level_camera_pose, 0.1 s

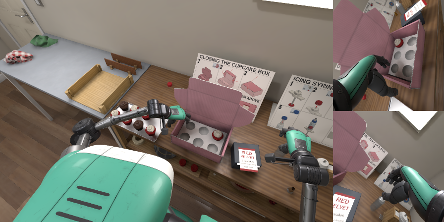R 416 673 344, 14 90 41, 29 -44 85, 34, tips 15 23 125, 21 71 125, 4 71 125, -12 72 122, -28 74 110. L 7 775 515, -2 98 19, -97 3 -26, 76, tips 15 -1 124, 24 -92 125, 6 -92 125, -10 -40 66, -22 -40 60. Base. Camera 913, -5 79 61, 100 7 0
R604668336514590541529456585034t500500500i500500500m500500500r500500500l500500500 L502694379498598519403503474076t500500500i500500500m500500500r500500500l500500500 B500500500

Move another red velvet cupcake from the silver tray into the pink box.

L488693381497598520403502476076r500499499l501500499
